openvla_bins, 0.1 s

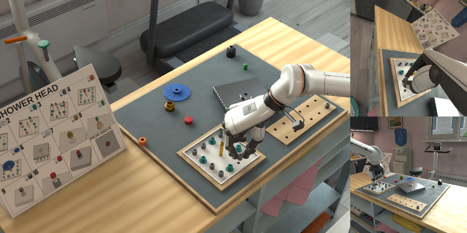R 192 109 1450, 1 72 70, -100 4 -2, 1, tips 22 50 177, 23 81 178, 9 64 89, -14 61 79, -31 59 72. Base. Camera 2008, 0 -72 -69

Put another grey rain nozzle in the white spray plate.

127 129 130 128 128 128 0 128 128 128 128 128 128 128 128 128 128 128 128 128 128 128 128 128 128
